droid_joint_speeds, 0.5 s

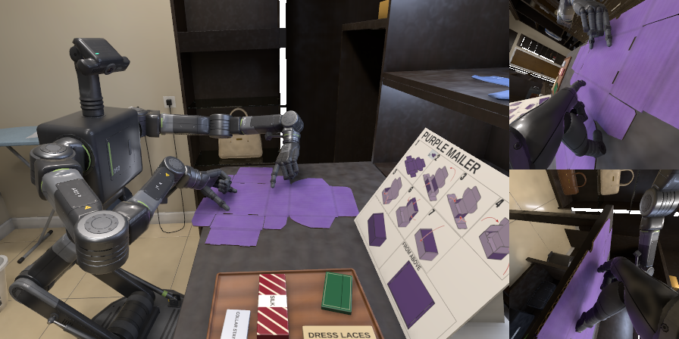R joints 79 42 -84 133 28 -56 -5, 448 -23 10, 79 -1 -62, -1 100 -2, 72, tips 15 -13 123, 12 105 123, 6 43 75, -10 40 66, -21 39 60. L joints 86 21 -65 44 110 -84 -98, 632 116 6, 25 -18 -95, 39 92 -7, 60, tips 16 -17 106, 26 -142 98, 6 -44 74, -10 -40 66, -22 -39 59. Torso joints 228. Base. Camera 665 -903 484, -14 91 -39, 99 13 -4

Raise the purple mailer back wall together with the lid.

[0.00, 0.00, 0.00, 0.00, 0.00, 0.00, 0.00, 0.40, 0.000, 0.003, 0.000, 0.000, 0.000, 0.000, 0.000, 0.000, 0.000, 0.000, 0.000, 0.000, 0.000, 0.000, 0.000, -0.03, 0.00, -0.05, 0.06, 0.03, 0.07, 0.02, 0.35, 0.000, 0.000, 0.000, 0.000, -0.007, -0.005, 0.000, 0.000, 0.000, 0.000, 0.000, 0.000, 0.000, 0.000, 0.000, 0.001, 0.000, 0.000, 0.000]
